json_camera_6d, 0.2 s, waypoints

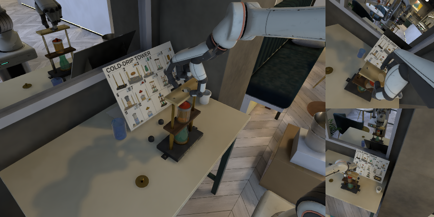R 74 -59 725, -1 78 62, -76 -41 50, 31, tips 23 31 158, 23 102 158, 9 64 89, -14 61 80, -31 59 73. Base. Camera 689, 2 -77 -64
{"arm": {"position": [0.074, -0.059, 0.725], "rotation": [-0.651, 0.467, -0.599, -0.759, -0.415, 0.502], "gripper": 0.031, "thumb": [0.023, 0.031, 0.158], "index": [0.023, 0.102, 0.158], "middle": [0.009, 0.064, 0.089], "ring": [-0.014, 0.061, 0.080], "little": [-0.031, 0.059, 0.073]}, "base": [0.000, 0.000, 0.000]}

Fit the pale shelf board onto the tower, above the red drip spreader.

{"arm": {"position": [0.074, -0.058, 0.727], "rotation": [-0.651, 0.467, -0.599, -0.759, -0.415, 0.502], "gripper": 0.016, "thumb": [0.024, 0.047, 0.152], "index": [0.025, 0.089, 0.153], "middle": [0.009, 0.064, 0.089], "ring": [-0.014, 0.061, 0.080], "little": [-0.031, 0.059, 0.072]}, "base": [0.000, 0.000, 0.000]}
